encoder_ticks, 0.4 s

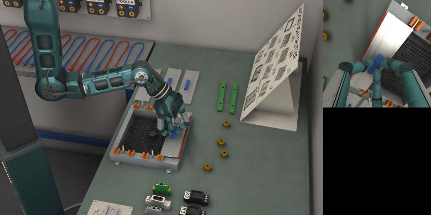R joints 28 -14 112 -16 -56 -156, 335 -163 53, 7 -5 -100, -68 73 -8, 14, tips 0 -18 152, 12 7 150, -12 7 150. Torso joints 829. Base. Camera -215 -991 1022, 40 64 -66, 83 -55 -4
2362,1888,3327,1870,1409,270,14,0,-18,152,12,7,150,-12,7,150,829,0,0,2048

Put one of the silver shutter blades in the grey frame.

2362,1888,3327,1870,1409,270,22,0,-22,152,16,10,150,-16,10,150,829,0,0,2048
